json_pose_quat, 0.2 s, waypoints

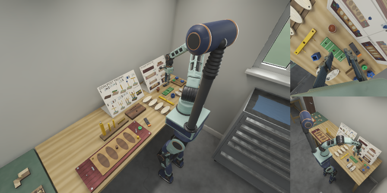R 416 -313 117, 0 0 -100, 86 -50 0, 45. Base. Camera -225 744 942, 51 -56 -65, -74 -67 0
{"arm": {"position": [0.416, -0.313, 0.117], "rotation": [0.001, -0.867, -0.499, -0.001], "gripper": 0.045}, "base": [0.000, 0.000, 0.000]}

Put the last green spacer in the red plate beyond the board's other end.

{"arm": {"position": [0.424, -0.376, 0.118], "rotation": [-0.004, -0.867, -0.498, -0.001]}}
